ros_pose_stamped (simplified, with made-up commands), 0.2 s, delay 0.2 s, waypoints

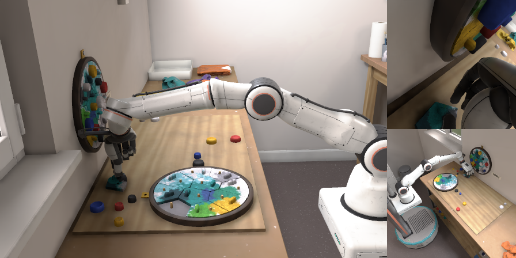R 853 -180 45, 0 0 -100, 31 -95 0, 11, tips 24 44 154, 25 90 157, 9 62 105, -14 57 93, -31 55 84. Base. Camera 529 1019 679, 4 -93 -37, -100 -3 -4
pose: {position: {x: 0.8533, y: -0.1796, z: 0.0455}, orientation: {x: -0.987, y: -0.158, z: 0.000, w: 0.002}}
gripper: {position: 0.0109}
thumb: {thumb_x: 0.0238, thumb_y: 0.0435, thumb_z: 0.1542}
index: {index_x: 0.0249, index_y: 0.0898, index_z: 0.1567}
middle: {middle_x: 0.0090, middle_y: 0.0616, middle_z: 0.1050}
ring: {ring_x: -0.0137, ring_y: 0.0567, ring_z: 0.0932}
little: {little_x: -0.0306, little_y: 0.0549, little_z: 0.0841}
base: {forward: 0.0000, left: 0.0000, turn_left: 0.000}

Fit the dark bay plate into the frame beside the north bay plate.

pose: {position: {x: 0.8538, y: -0.1804, z: 0.0241}, orientation: {x: -0.987, y: -0.159, z: -0.001, w: 0.000}}
gripper: {position: 0.0008}
thumb: {thumb_x: 0.0243, thumb_y: 0.0490, thumb_z: 0.1547}
index: {index_x: 0.0260, index_y: 0.0810, index_z: 0.1569}
middle: {middle_x: 0.0090, middle_y: 0.0617, middle_z: 0.1048}
ring: {ring_x: -0.0137, ring_y: 0.0571, ring_z: 0.0930}
little: {little_x: -0.0303, little_y: 0.0549, little_z: 0.0842}
base: {forward: 0.0000, left: 0.0002, turn_left: 0.000}
